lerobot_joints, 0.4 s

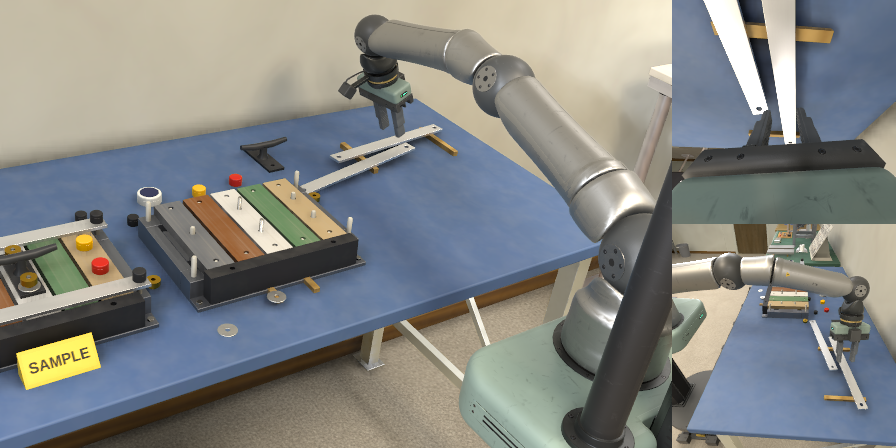R joints 12 72 24 33 -46 78 -93, 770 -154 834, 1 -37 -93, 99 14 -4, 36. Torso joints 452. Base. Camera -492 926 1592, 68 -52 -52, -55 -83 11
{"j1.pos": 12.2, "j2.pos": 72.2, "j3.pos": 24.4, "j4.pos": 32.9, "j5.pos": -45.7, "j6.pos": 78.1, "j7.pos": -92.6, "grip.pos": 32, "t1.pos": 452.1, "forward.pos": 0.0, "left.pos": 0.0, "turn_left.pos": 0.0}

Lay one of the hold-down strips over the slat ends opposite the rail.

{"j1.pos": 11.4, "j2.pos": 74.3, "j3.pos": 23.8, "j4.pos": 29.4, "j5.pos": -46.2, "j6.pos": 78.5, "j7.pos": -93.5, "grip.pos": 32, "t1.pos": 452.2, "forward.pos": 0.0, "left.pos": 0.0, "turn_left.pos": 0.0}
